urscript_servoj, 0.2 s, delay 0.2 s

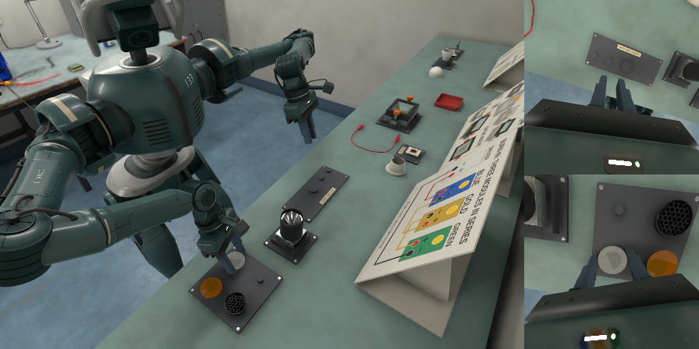R joints 100 38 -117 127 -116 63 76, 392 -104 27, 30 11 -95, 35 -94 0, 50. L joints 92 76 -78 141 -98 93 72, 353 272 158, 34 5 -94, 14 -99 0, 18. Torso joints 326. Base. Camera 728 -381 671, -49 57 -66, 77 63 -3
servoj([1.7426, 0.6597, -2.0421, 2.2173, -2.0211, 1.0984, 1.3245]) # right
rq_move(139) # right
servoj([1.6006, 1.3230, -1.3617, 2.4610, -1.7134, 1.6157, 1.2559]) # left
rq_move(212) # left
set_torso([0.326])
set_base([0.000, 0.000, 0.0000])

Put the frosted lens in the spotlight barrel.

servoj([1.7753, 0.6640, -2.0138, 2.2282, -1.9680, 1.1200, 1.3084]) # right
rq_move(147) # right
servoj([1.6007, 1.3238, -1.3615, 2.4616, -1.7134, 1.6153, 1.2557]) # left
set_base([0.000, 0.000, 0.0002])
